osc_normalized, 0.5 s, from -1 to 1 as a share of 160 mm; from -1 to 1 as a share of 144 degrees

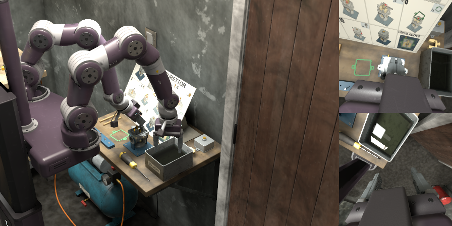R 372 -271 184, 1 0 -100, 70 -71 0, 79. L 441 -1 133, 58 0 -82, 0 -100 -1, 4. Base. Camera -500 -1341 1255, 53 64 -55, 77 -63 0

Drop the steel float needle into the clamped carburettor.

[0.000, 0.000, 0.000, 0.000, 0.000, 0.000, -0.69, 0.000, 0.000, -0.051, 0.000, 0.000, 0.000, 0.90, 0.000, 0.000, 0.000]
